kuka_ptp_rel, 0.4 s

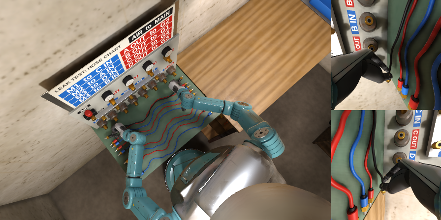R joints 29 27 -47 89 -17 -63 17, 557 -267 897, 31 -63 -71, 92 39 5, 0, tips 14 37 124, 17 54 125, 6 44 65. L joints 34 19 -51 83 -20 -75 22, 553 235 896, 19 68 -71, -97 25 -2, 0, tips 15 -37 124, 16 -55 126, 6 -44 69. Torso joints 411. Base. Camera 235 106 2104, 19 -16 -97, -64 -77 0

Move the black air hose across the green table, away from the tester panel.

R: PTP_REL {A1 -0.12, A2 0.36, A3 -0.09, A4 1.05, A5 0.19, A6 -0.71, A7 -0.06}
R: GRIP(0.5)
R: SET_thumb({thumb_x 0.0, thumb_y -2.1, thumb_z 0.1})
R: SET_index({index_x -1.0, index_y 1.9, index_z 0.1})
R: SET_middle({middle_x 0.0, middle_y 1.1, middle_z -2.5})
L: PTP_REL {A1 -0.12, A2 0.26, A3 0.09, A4 0.86, A5 0.11, A6 -0.53, A7 -0.26}
L: SET_thumb({thumb_x -0.2, thumb_y 1.9, thumb_z 0.9})
L: SET_index({index_x -0.3, index_y -1.7, index_z 1.0})
L: SET_middle({middle_x 0.0, middle_y -0.1, middle_z -3.6})
